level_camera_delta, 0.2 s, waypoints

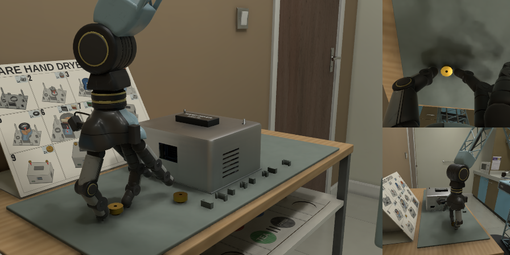R -142 306 688, 0 100 0, 58 0 81, 37, tips 0 -32 176, 30 125 157, 0 29 177, -30 121 160. Camera 339, 0 24 97, 100 1 0

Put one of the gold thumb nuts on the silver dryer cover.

R500503500500500500504t500499501i500500500m500503501r500503497
